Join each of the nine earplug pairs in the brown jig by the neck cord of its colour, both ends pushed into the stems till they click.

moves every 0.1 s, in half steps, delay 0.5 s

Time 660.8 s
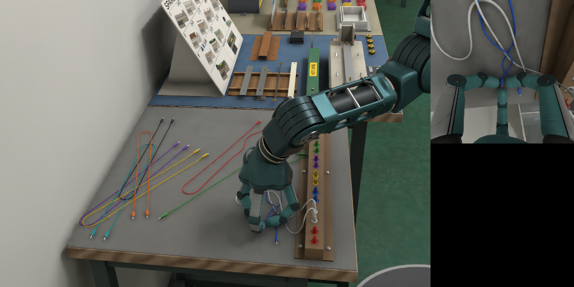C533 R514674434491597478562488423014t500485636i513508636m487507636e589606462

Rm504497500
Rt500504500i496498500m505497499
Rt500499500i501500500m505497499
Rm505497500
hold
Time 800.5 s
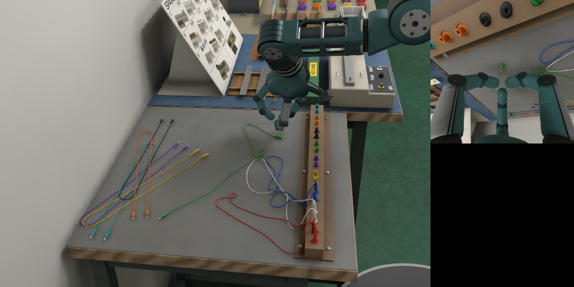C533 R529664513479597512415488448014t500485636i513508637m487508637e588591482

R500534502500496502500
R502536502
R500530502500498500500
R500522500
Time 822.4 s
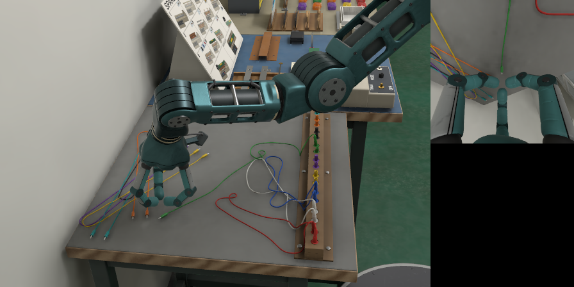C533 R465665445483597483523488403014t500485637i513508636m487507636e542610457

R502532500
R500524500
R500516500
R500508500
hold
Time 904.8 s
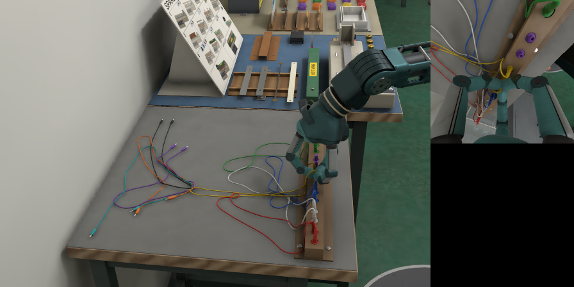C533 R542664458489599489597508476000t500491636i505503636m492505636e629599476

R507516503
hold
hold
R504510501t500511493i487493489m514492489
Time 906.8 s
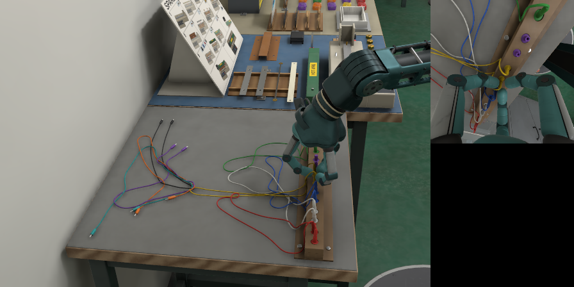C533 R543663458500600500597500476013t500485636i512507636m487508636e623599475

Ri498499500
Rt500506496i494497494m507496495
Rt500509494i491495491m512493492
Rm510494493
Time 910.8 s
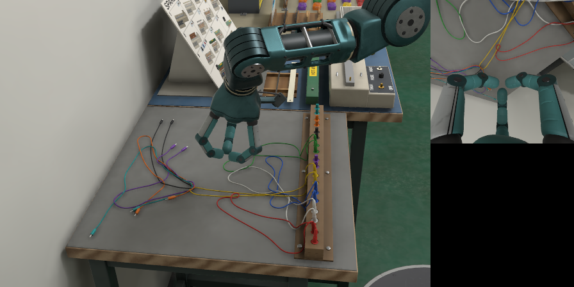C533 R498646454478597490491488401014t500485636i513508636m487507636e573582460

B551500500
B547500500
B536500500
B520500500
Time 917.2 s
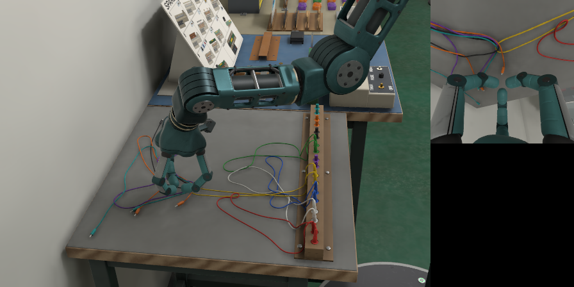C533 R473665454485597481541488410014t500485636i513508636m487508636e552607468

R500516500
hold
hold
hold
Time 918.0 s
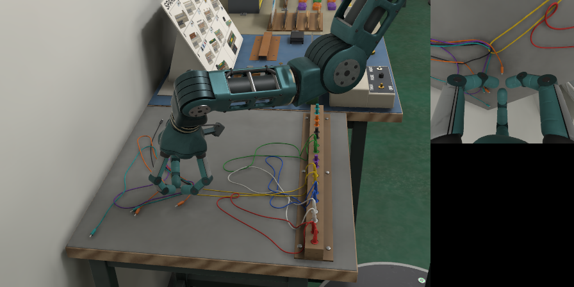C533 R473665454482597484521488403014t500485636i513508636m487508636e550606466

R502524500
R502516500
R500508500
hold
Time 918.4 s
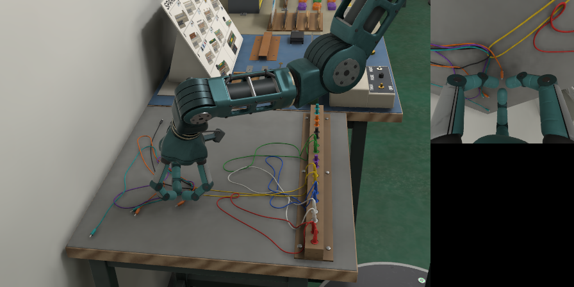C533 R473670454482597484521488403014t500485636i513508636m487508636e550606466

Ri500500501
Rt500503501i498499501m502499501
Rt500505501i496498501m504498501
hold
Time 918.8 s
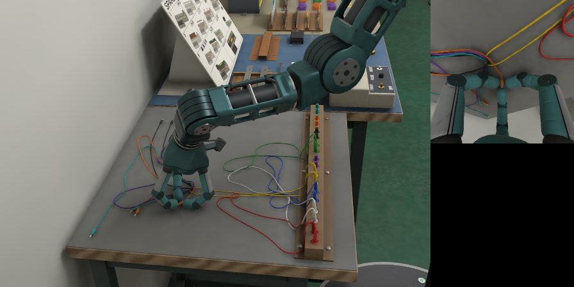C533 R473674454481597484521488403014t500485636i513508636m487508636e550606466

Rt500505500i496498500m505497499
Rt500499500i500500501m505497499
Rt500499500m505497500
Rt500501500i499500500m501500500
Rt500504498i497498497m502499498
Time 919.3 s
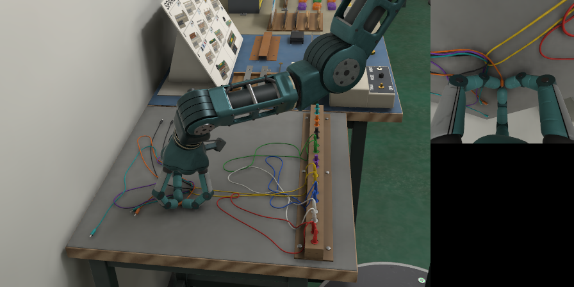C533 R473674454481597484521488403009t500488636i511507636m488507637e549606466

Rt500505496i494496495m504498496
R502504502t500506496i493496495m505497496
Rm506497496
Ri493496495
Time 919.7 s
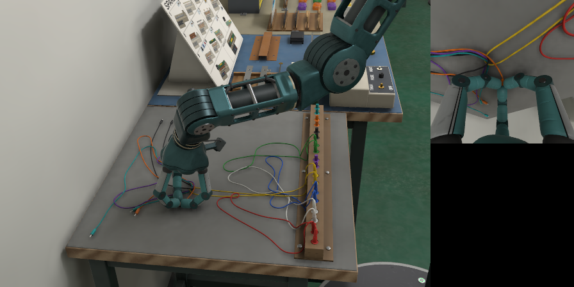C533 R473674454481597484521488403004t500489637i510506637m493504636e549606466

hold
hold
R502492502
R502480502
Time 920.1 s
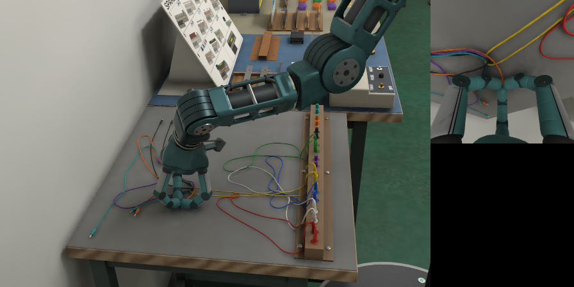C533 R473674453481597484521488403003t500490637i510506636m493504636e549606466

R500462500t500504497i494497496m504498497
R500446502500502500500
R498428514499514504500
R495422533497530509500t500505497i494497496
R492446562490558516500i493497495m505498496
R488476587482582523500t500506496i493496495m506497496
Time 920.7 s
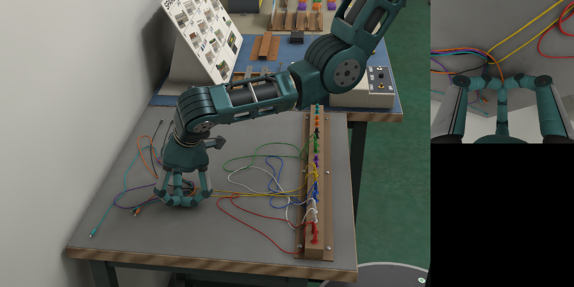C533 R473672454481597484521488403003t500490637i510506636m493504636e550606466

R488492599474592529500
R490494601470592529500
R501496603468592526500
R511494604465592522500
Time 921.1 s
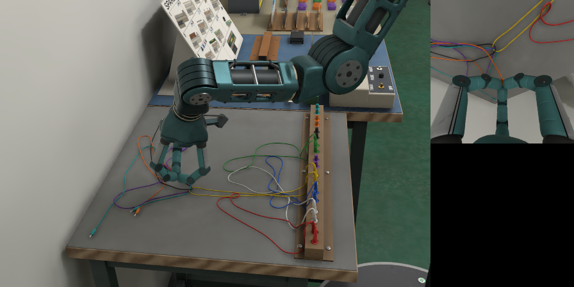C533 R473658457476596485510487401002t500490637i509505637m493504636e551607467

R523494604465594520500
R534496606466594516500
R546498606470594513500
R557498602474594512500
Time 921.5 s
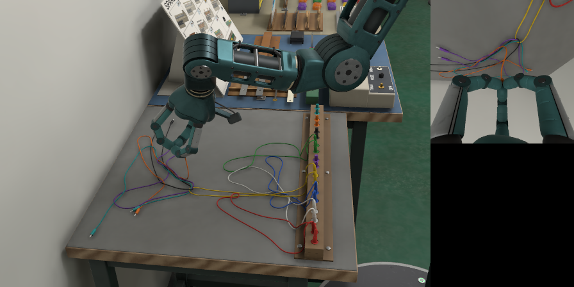C533 R469654478450586493453466418002t500490637i509505637m494504636e555609475

R569500596476594514500
R576500591476594514500
R584502579472596515500
R592504568470596513500
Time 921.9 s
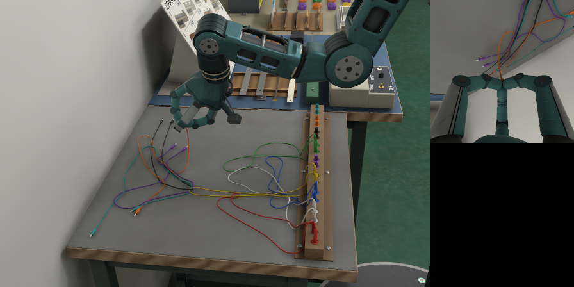C533 R474652501439578512422442478002t500490637i509505637m494504636e559612483

R600504554469596509500i492497494m505497496
R606504541469596507500i492497494
R610506526468596503500t500505496i493498495m504498497
R612508514467596499500t500504497i494498496m503499498
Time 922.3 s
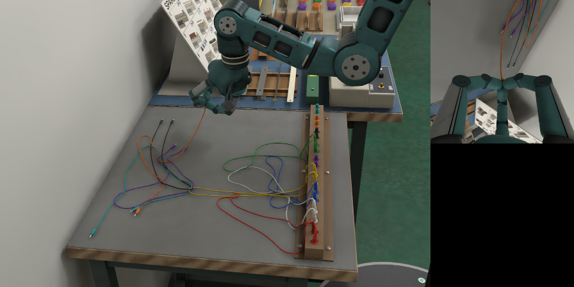C533 R489652523449577538436436544002t500490637i509505637m494504636e567614488

R607506498467596497500i494498496m503499498
R601504485467596497500i494498496m504499498
R591500473465596498500i494498496
R585498460461594498500i494498496m503499498
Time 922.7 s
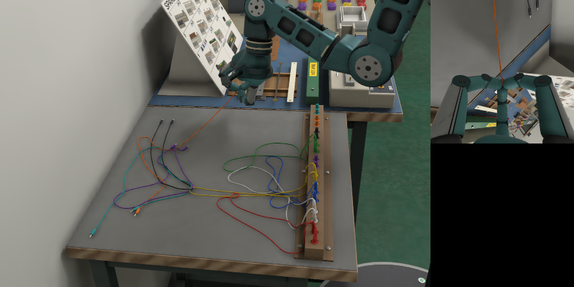C533 R511653536474584547491449586002t500490637i509505637m494504636e577616489

R576496445457592495500i494498496m503499498
R568494436454590491500i494498496m504499498
R559494438457582487500t500505497i493498495m504498497
R551496443463570484500t500505496i492498494m505498496
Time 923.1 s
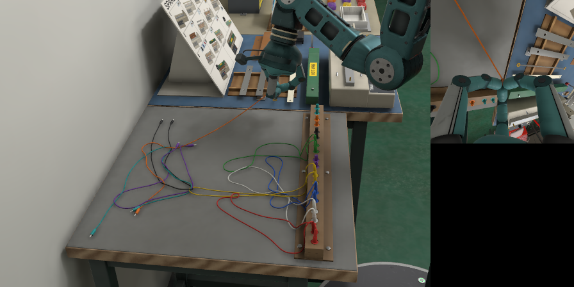C533 R535655536504595531554471579002t500490637i509505637m493504636e585617487

R536506458473548484500t500505497i493498495m504498497
R520514476484528488500t500504497i494499496m503499498
R511512490491512493500i494499496m503499498
R504504497i494499496m503499498
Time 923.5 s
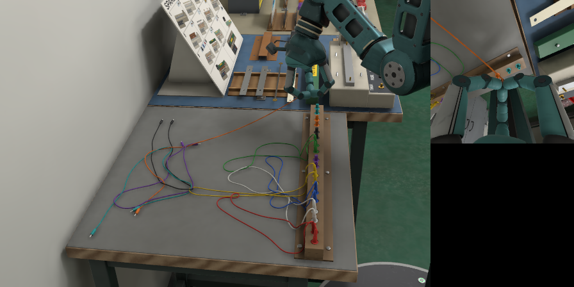C533 R553654523516598491594487532002t500490637i509505637m493504636e591618480

Ri494499496m503499498
R500500500502500500500i494499496m504499498
R500500500i494499496m504499498
Ri494499496m504499498
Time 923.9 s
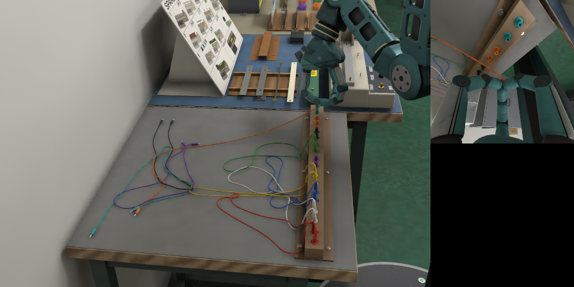C533 R561655513517592464598481497002t500490636i509505637m493504636e593618475

R485506496i494499496m504499498
R466514491i494499496m504499498
R464528492i494499496m504499498
R475540494i494499496m504499498
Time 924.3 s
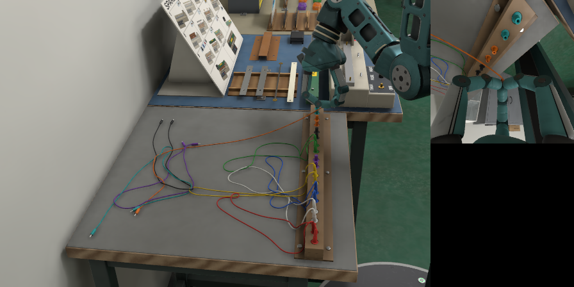C533 R561655513517591463598480496002t500490636i509505637m493504636e593618475

R487538496i493498495m504498497
R498526498t500505497i492498495m505498497
R500518500t500504497i493498495m504498497
R500514500i494499496m504499498
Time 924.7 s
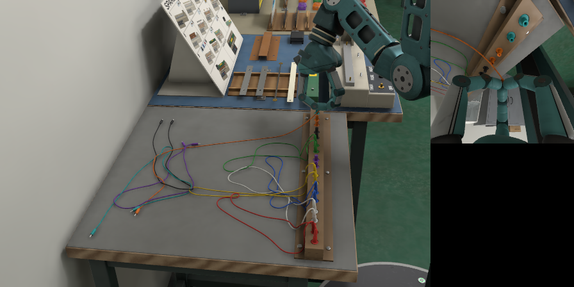C533 R558657512517591463598480496002t500490636i509505637m493504636e594618476

R500514500i494499496m504498497
R502518500i493499497m505498497
R500518502t500504498i493499496m506498496
R499514504t500505498i493498497
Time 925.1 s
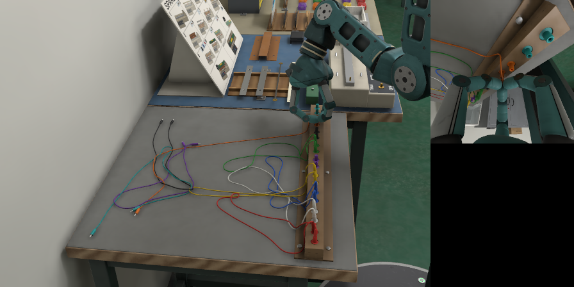C533 R554664511518591463598479496002t500490636i509505637m493504636e594618475

R495506509i493498497
R494504511i493498497
R492504515i493499497m505498497
R491502518i493499497m505498497
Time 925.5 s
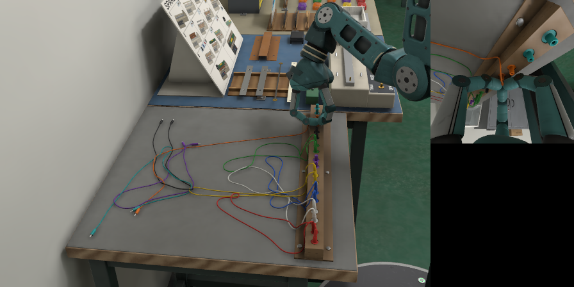C533 R554665511517591463598480496001t500491635i509505635m494504635e594618475

R490502516i493499497m505498497
Ri493499497m505498496
Ri492499496m506498495
Ri492499496
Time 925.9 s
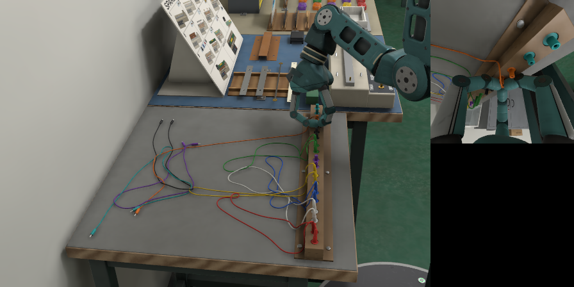C533 R554667511517591463598480496001t500491635i509505635m494503635e594618475

Ri492499496
Rt500509494i487496492m512494490
Rt500514489i481493485m518491483
Ri480492484m519490482
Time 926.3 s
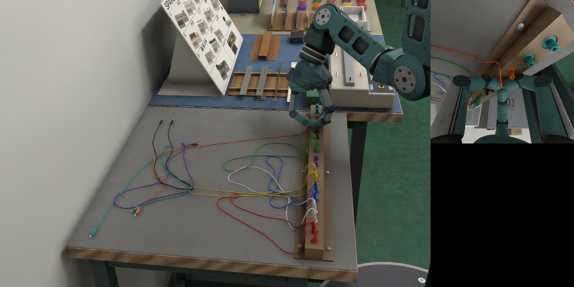C533 R554667512518591463598479496002t500491636i509505635m493504636e594618476

Rt500514489i480492485m519490482
R496500511i480492485m519490482
R499498506i480492485m519490482
R500492502i480492484m519490481
R502486498i480492484m519490481
R503478495i480492484m518491481
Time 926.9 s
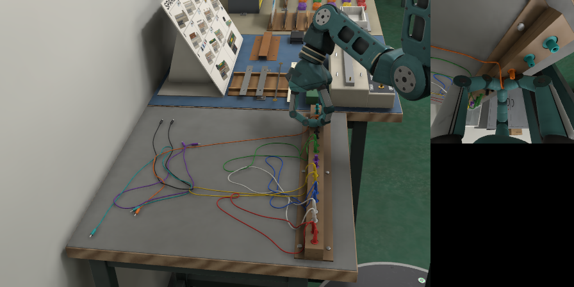C533 R554667512518591463598479496000t500492636i508505635m493504635e594618476

R504470497500500500500t500512490i482493486m516492483
R502470500508492509500t500510492i485496490m513493487
R500476500520480523500i485496490m514493487
R502484500532470533500i485496490m514493487
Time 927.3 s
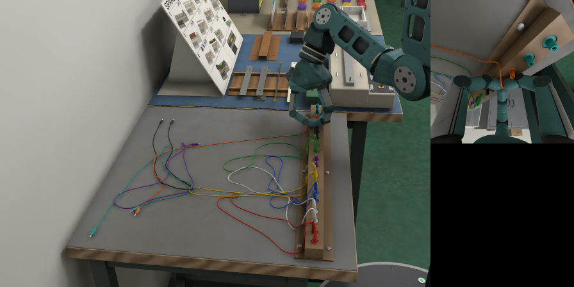C533 R554666512517591463598480496000t500492636i509505635m494503636e594618475

R504494501536464537500i485496490m514493487
R504500501540462534500i484495489m514493486
R502502502542464532500i485496490m514494487
R500500502539468526500t500510493i485496490m514494487
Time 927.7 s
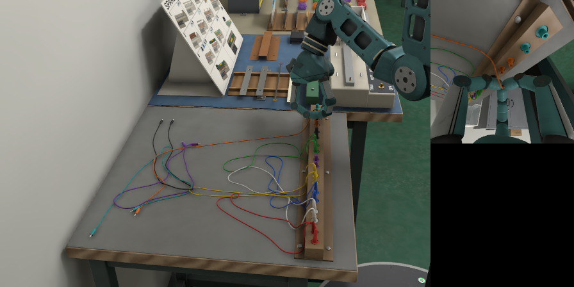C533 R554660511515593466598483497000t500492636i509505636m494503636e594618474

R500500502531476517500i485496490m514494486
R500502502518484509500i485496490m514494486
R500502502507494505500i485496490m514494486
Ri485496490m514494486
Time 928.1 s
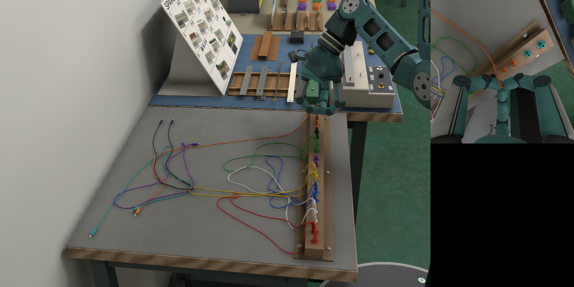C533 R554659512496600493598506521000t500491636i509505636m494503636e600615461

R500500500500500500500i485496490m514494486
Ri485496490m514494486
R496506503500500498500i485496490m514493486
R489514508499500496500i485496491m514493486
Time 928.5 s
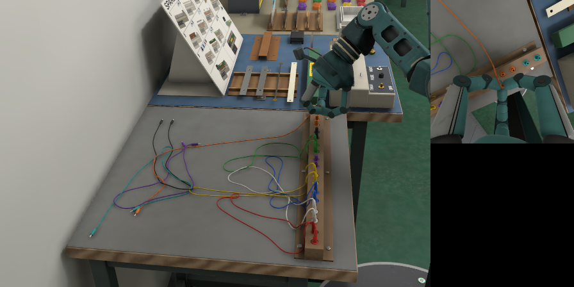C533 R554659513481597513591512540000t500491636i509505636m494503636e601612450

R489518510i485496491m514493486
R495520507i485496491m514493486
R498516502i485496491m514493486
R500512498i485496491m514493486
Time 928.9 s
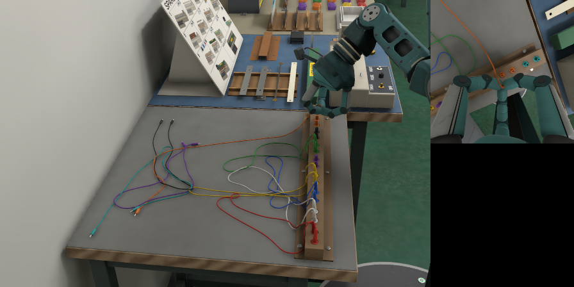C533 R554659513480597514590513542000t500491636i509505636m494503636e601612450

R502508498i485496491m514493486
R504506497i485496491m514493486
R504506497t500511492i483495489m516492484
R503506495t500513490i481494487m518492481
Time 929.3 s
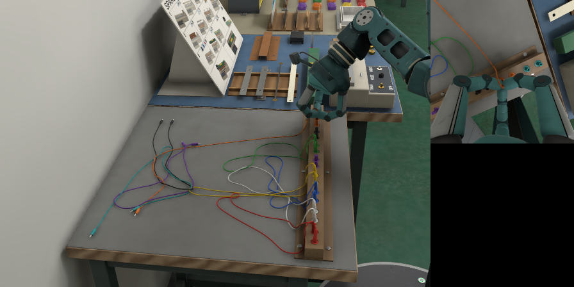C533 R552662515482597514590511542000t500491636i509505636m495503636e602613452

R501508496t500514489i480493485m519491479
Ri480493485m519491479
R500510498i480493485m519491479
R500512498i480493485m519491479
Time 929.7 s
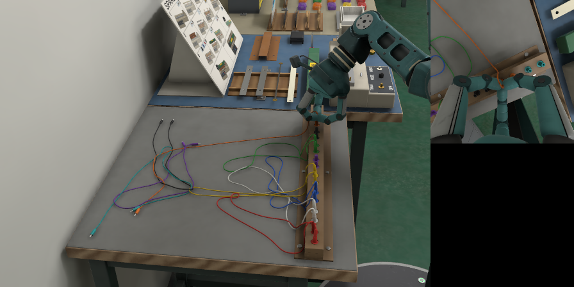C533 R553664515481597514590511542000t500491636i509505636m495503636e602613452

R500512500i480493485m519491480
R500514498i480493485m519491480
R502514498i480493486m518491481
R503516495i480493486m518491481
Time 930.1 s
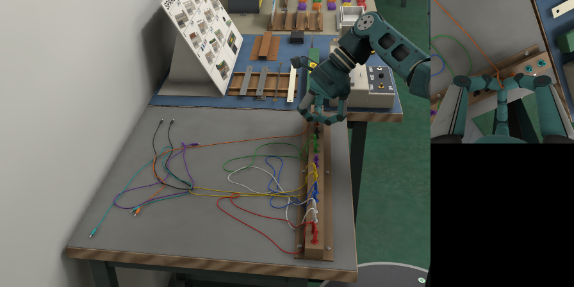C533 R553664514481597514590511542000t500492636i509505635m495503635e602612451

Ri480493486m518491481
R501514496i480493486m518491481
Ri480493486m518491481
Ri481489484m517490484
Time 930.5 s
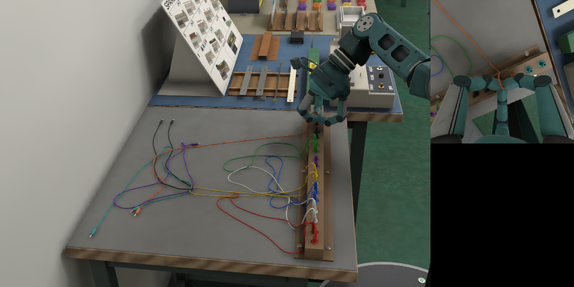C533 R553665515481597515590511542000t500492635i509505635m495503635e602613451

Ri482489485m516491484
R502512498t500507496i490494494m508495494
R500506500t500499500i499500500m501500500
R500504502i501500500m499500500
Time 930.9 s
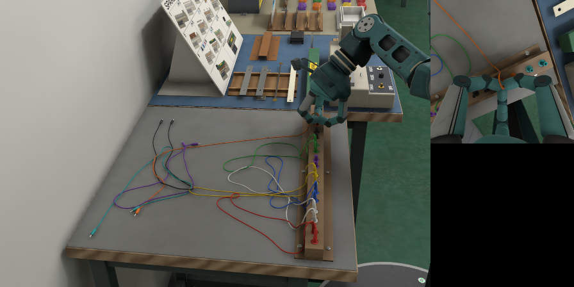C533 R553665514481597515590512542000t500492635i509505635m495503635e602612451

R500502502t500499500m498501500
R500500500495498493500t500499499i501501500m497502500
R498494500487498482500t500497499i502501500m497502500
R496492503482500477500i502501500
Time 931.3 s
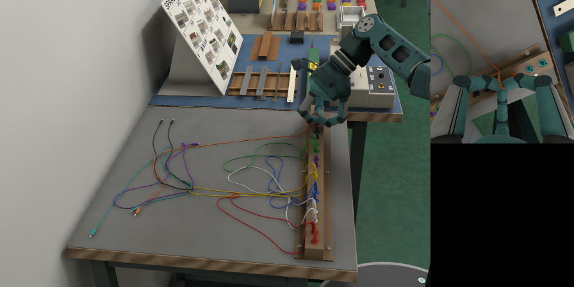C533 R553665514481597515590512542000t500492635i509505635m495503635e602612451

R496490503482500477500t500498500i502501500
R496492501487500482500t500499501i501500501m497502501
R498496500i500500501m496502501
R500500500498500498500t500499501m497502501
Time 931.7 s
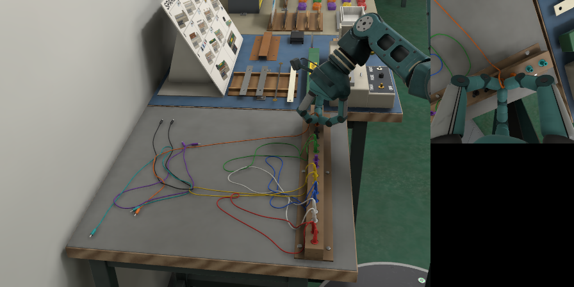C533 R553665514483598513590510542004t500489635i511506635m493504635e602613453

Rt500499501i500500501m499500501
Rt500504501i496498501m503498501
hold
Rt500505500i495497500m504498500
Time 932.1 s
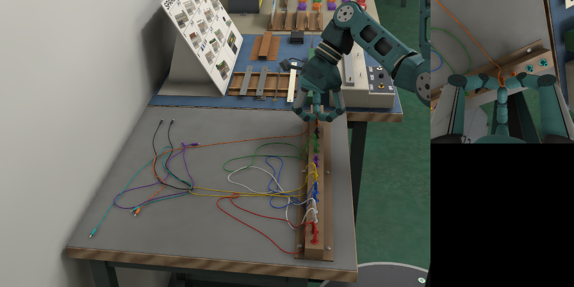C533 R553663514499600501591500542009t500486635i513507635m491505635e600616464

Rt500499500i499500499m504497500
Rt500499500i500500499m504497500
Rt500501499i498499498m500500499
Rt500507496i491495494m506497494
